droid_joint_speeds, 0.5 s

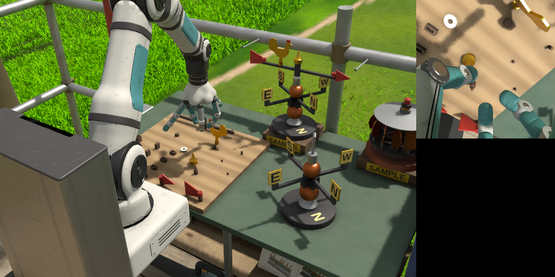R joints -16 30 102 0 48 122, 580 150 157, 0 0 -100, -28 -96 0, 35, tips 0 -28 147, 112 -36 130, 14 20 146, -15 20 146, -113 -37 129. Torso joints 652. Base. Camera -421 -590 901, 68 49 -54, 56 -83 -5

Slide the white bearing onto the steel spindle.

[-0.22, 0.33, -0.22, -0.01, -0.10, 0.22, 0.77, 0.000, 0.005, -0.001, 0.004, 0.000, -0.002, 0.002, 0.001, 0.002, -0.002, 0.001, 0.002, -0.001, 0.001, -0.003, 0.000, 0.000, 0.000, 0.000]
